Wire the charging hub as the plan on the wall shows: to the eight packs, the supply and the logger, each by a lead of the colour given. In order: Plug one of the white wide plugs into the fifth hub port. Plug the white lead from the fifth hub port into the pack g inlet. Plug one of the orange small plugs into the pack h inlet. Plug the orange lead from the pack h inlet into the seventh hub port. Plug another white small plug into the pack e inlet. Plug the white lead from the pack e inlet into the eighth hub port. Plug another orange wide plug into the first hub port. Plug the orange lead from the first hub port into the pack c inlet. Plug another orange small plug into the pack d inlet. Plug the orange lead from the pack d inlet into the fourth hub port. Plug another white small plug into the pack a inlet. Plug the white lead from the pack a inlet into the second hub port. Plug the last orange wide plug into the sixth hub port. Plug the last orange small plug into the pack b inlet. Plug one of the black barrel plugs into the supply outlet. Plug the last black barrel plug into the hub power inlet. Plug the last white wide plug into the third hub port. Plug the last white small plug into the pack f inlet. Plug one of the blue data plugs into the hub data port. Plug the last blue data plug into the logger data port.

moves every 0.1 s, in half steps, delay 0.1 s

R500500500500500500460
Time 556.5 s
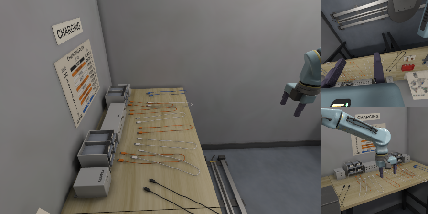C532 R622600387500600499502499400072e621519311

R486500497499500502460
R467500492499498504460
R442500484500496506464
R421500478499496508500
R406500472499496508500
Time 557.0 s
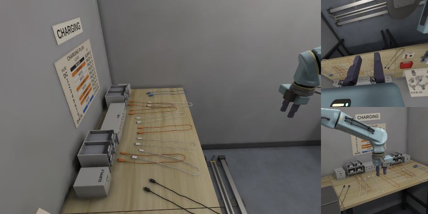C532 R613600384496600499504499400024e620519310

R400500470501496509500
R400500466500496511500
R404500461498496512500
R404500455498494510500
R406498449498494510500
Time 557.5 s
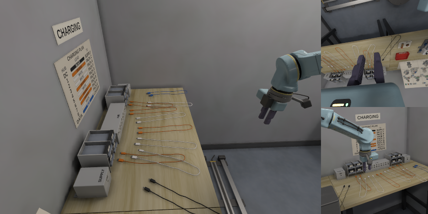C532 R584600374487599497509499400023e615518304

R410498444498496510500
R413500443500496511500
R417500438500496511500
R421500433499496508500
R421500427499496508500
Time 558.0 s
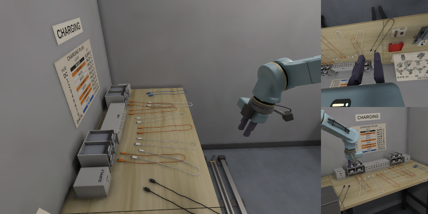C532 R562600359479598496513499401023e613517299

R428500425499496508500
R434498421499498508500
R436498416499498508500
R444500412499496508500
R451500409497496507500
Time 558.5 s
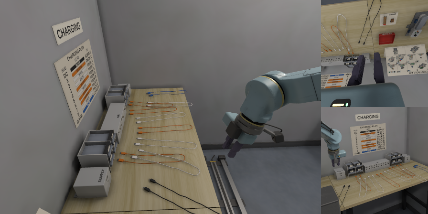C532 R543600337472596495516500401023e613516292

R455498404497496507500
R462500402500496506500
R471500401500498506500
R478500400498498506500e514500458
R482498401498496506500
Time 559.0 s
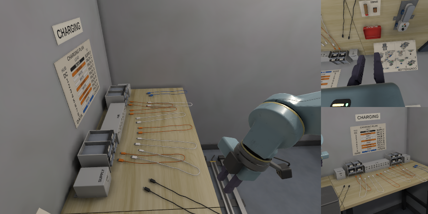C532 R533600311467594493519500402023e615516283

R483500404500498506500
R488500418500498504500
R492500441499498504500
R496498466
hold
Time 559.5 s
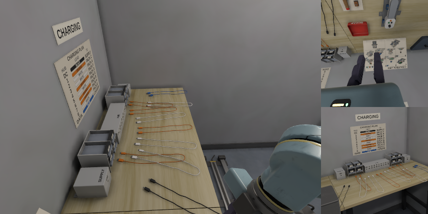C532 R530600290463593492521500402023e619516275

R499500497
hold
hold
B500498500
B500494500
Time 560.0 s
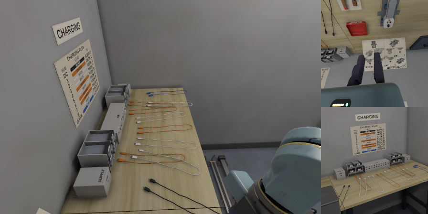C532 R530600289463593492521500402023e619516275

B500489500
B500482500
B500476500
B500471500
B500465500
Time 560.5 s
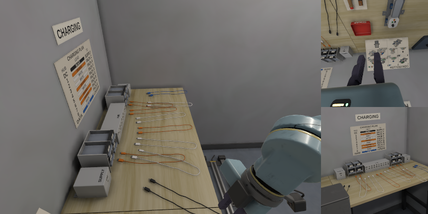C532 R530600300463593492521500402023e619516285

B500460500
B500456499
R500500500 B500452499
B500448500
B500444500
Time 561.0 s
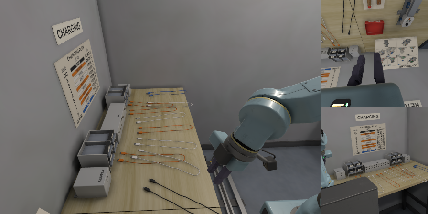C532 R529600322463593492520500402023e618516305

B500441500
B500438500
B500435499
B500432499
B501431500
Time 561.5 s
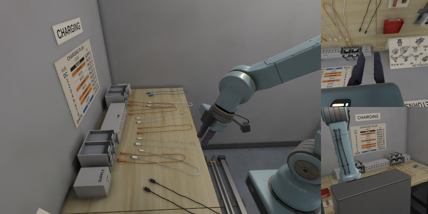C532 R528600357463593492520500402023e618516338

B501429500
B500430499
B500430499
B500430500
B500430500
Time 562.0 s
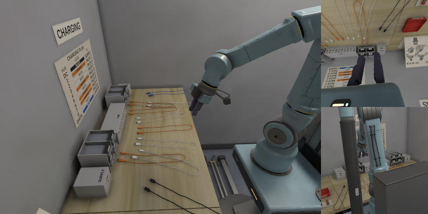C532 R527600396463593492520500402023e617516377

B501431500
B501434500
B500435500
B500439499
B500443499
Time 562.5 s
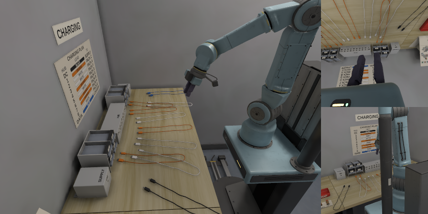C532 R527600433463593492520500402023e616516414

B500445500
B501449500
B501455500
B500460500
B500464500
